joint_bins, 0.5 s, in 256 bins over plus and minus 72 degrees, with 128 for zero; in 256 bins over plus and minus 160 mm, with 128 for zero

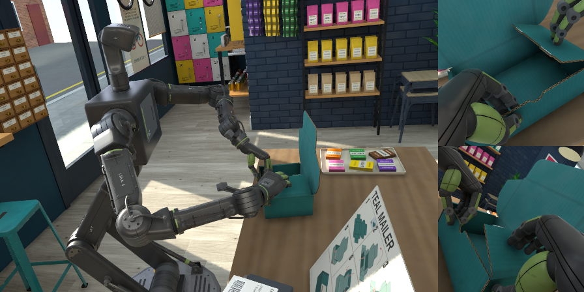R joints 25 52 -26 89 119 -48 -60, 515 -223 911, 22 55 -80, 51 63 58, 60, tips 15 11 124, 21 85 125, 4 86 125, -13 86 122, -28 87 109. L joints 77 21 -96 104 36 -57 98, 480 -76 884, -2 -38 -92, -99 15 -3, 0, tips 19 -45 122, 22 -57 125, 4 -55 123, -12 -53 121, -27 -54 109. Torso joints 413. Base. Camera 454 -1209 1523, -9 91 -40, 99 4 -12

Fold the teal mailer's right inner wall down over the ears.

143 128 114 128 107 123 137 104 129 133 128 128 126 128 128 128 128 128 124 128 128 123 128 128 128 128 128 128 128 128 0 128 128 128 128 128 128 128 128 128 128 128 128 128 128 128 128 128 128 128
